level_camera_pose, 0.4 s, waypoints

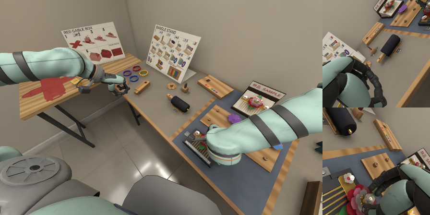R 179 458 185, 0 100 0, 50 0 87, 24, tips 12 21 104, 20 57 106, 5 58 105. L -187 328 341, 0 100 0, -86 0 -51, 0, tips 15 -33 90, 17 -42 91, 6 -37 57. Base. Camera 1320, -4 78 62, 100 6 0
R545614296500600500550500587024t500500500i500500500m500500500 L453582335500600500414500449000t500500500i500500500m500500500 B500500500

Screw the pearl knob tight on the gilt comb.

R545615296500600500550500587014t500504501i500494500m500496501 Lt501498499i500502498m500500499 B500500501
